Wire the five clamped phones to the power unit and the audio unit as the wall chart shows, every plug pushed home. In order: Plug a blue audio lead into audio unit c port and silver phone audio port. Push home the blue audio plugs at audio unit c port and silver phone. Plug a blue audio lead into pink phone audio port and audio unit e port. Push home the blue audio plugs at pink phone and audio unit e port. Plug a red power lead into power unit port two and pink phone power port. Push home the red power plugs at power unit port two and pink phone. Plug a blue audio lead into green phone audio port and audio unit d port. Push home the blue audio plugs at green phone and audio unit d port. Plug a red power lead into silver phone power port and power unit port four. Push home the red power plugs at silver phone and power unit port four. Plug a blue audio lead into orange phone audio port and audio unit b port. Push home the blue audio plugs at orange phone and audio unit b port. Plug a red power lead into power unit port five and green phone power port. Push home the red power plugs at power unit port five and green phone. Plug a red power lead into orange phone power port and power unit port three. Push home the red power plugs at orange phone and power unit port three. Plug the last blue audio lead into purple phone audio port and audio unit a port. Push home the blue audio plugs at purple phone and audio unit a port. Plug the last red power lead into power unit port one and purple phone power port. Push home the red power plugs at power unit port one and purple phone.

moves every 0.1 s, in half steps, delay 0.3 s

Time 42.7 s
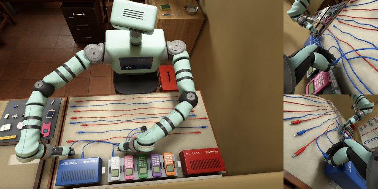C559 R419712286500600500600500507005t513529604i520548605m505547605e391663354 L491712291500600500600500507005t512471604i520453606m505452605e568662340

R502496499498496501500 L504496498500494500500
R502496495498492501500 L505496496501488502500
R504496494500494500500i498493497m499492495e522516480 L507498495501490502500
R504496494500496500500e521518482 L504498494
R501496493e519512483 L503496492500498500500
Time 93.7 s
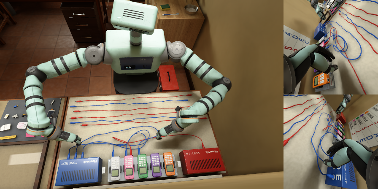C559 R427702298500600493596498472019t512523604i520555605m505554605e377659373 L545702307501600494591501541018t512476604i520446605m506445605e620663367

R501496517501534497500 L570498521500464500500
R501496517501534497500 L568496521498466501500
R501496517500534500500 L566496522500466500500
R503496516500534500500 L565496520500466500500
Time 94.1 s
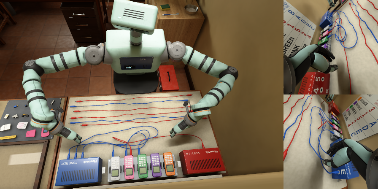C559 R428702302500600497585498447019t512523604i520555605m505554605e374653379 L561702312501600497576501565018t512476604i520446605m506445605e629657380

R503498516500536500500 L567498519500466500500
R501498517500536500500 L568498521500464500500
R501496517500534500500 L566496522500464500500
R501496517501534497500 L565496520500466500500
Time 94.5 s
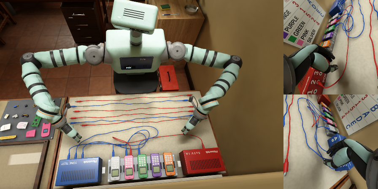C559 R428702306499600497568498426019t512523604i520555605m505554605e373647384 L576702316501600497557502582018t512476604i520446605m506445605e635650394

R501496517501534497500 L567496519502466499500
R503496516502534499500 L566496522502466499500
R502496514502536499500 L566496522501464502500
R500498515502536499500 L567498519501464502500
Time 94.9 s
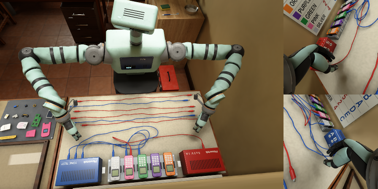C559 R428701309499600497546498411019t512523604i520555605m505554605e373643387 L591701320501600498532501595018t512476604i520446605m506445605e636643405

R501502517502534499500 L565502520502466499500
R502510514501532497500 L561510520503468501500
R500524511501524497500 L543524514501476502500
R501534508500516500500 L525534509500486500500
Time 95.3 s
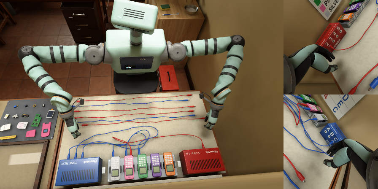C559 R428702312499600499520499402019t512523604i520555605m505554605e373642388 L606702324501600499505501600018t512476604i520446605m506445605e635635413

R500524506 L510524504
hold
hold
R499496503
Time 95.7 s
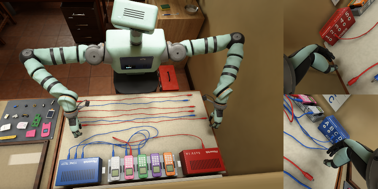C559 R429708314500600499507499400019t512523604i520555605m505554605e373646386 L613708326500600500493500600018t512476604i520446605m506445605e635635414

hold
hold
R498498501
L498498501
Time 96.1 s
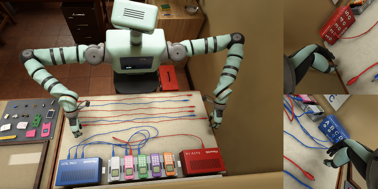C559 R429708314500600499507499400019t512523604i520555605m505554605e373646386 L613708326500600500493500600018t512476604i520446605m506445605e635635414

L498498501
R499498503
hold
hold
B496500500
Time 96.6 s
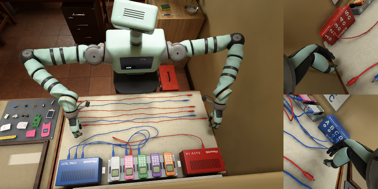C559 R428708314500600499507499400019t512523604i520555605m505554605e373646386 L613708326500600500493500600018t512476604i520446605m506445605e635636414

B484500499
B472499499
R497490514 B468499499
B475499499
hold
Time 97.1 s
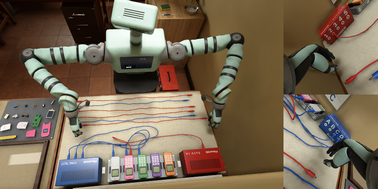C559 R428709319500600500507500400019t512523604i520555605m505554605e372645393 L612709331500600500493500600018t512476604i520446605m506445605e634635421

hold
hold
R501502493502500499500
hold
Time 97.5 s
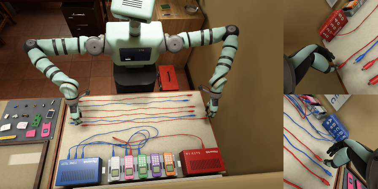C559 R426707328500600499507499400019t512523604i520555605m505554605e371646399 L611707340500600499493501600018t512476604i520446605m506445605e633636426

hold
hold
hold
hold
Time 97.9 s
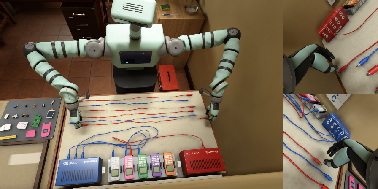C559 R427708327500600499507499400019t512523604i520555605m505554605e371645400 L611708339500600500493500600018t512476604i520446605m506445605e633635427

hold
R503518501 L502518504
R505538502 L503538507
R504548498500502500500 L504548505
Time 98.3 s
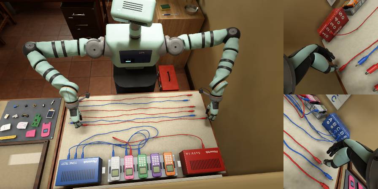C559 R427708326500600500507500400019t512523604i520555605m505554605e371646399 L611708338500600500493500600018t512476604i520446605m506445605e633636426

R503548497 L503548503500498500500
R504540498 L502540504
R503526501 L502526504
R500512504 L499512503
